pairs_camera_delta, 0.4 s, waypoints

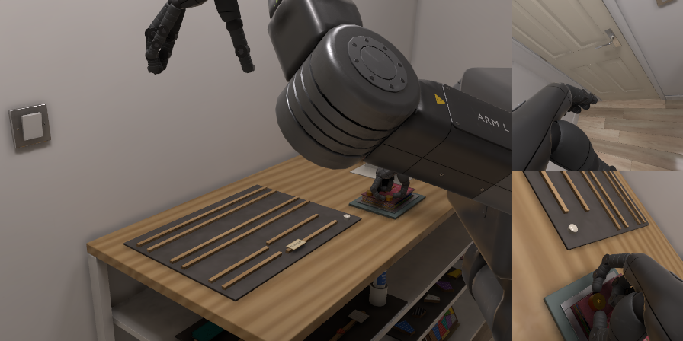R 377 84 1526, 0 94 35, -99 -6 15, 10, tips 10 29 106, 27 64 108, 7 44 70, -10 41 62, -22 41 56. L -70 -143 710, 0 94 35, 100 3 -8, 96, tips 15 12 123, 21 -106 124, 4 -106 125, -13 -107 122, -28 -104 102. Base. Camera 646, 0 -94 -35

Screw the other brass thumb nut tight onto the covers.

R: position x=+0 y=+0 z=+0 grip=-10 thumb thumb_x=+1 thumb_y=+10 thumb_z=-1 index index_x=-2 index_y=-11 index_z=-2 middle middle_x=+0 middle_y=+0 middle_z=+0 ring ring_x=+0 ring_y=+0 ring_z=-1 little little_x=+0 little_y=+0 little_z=+0 | L: position x=+0 y=+0 z=+0 | base forward=+0 left=+0 turn_left=+0.0
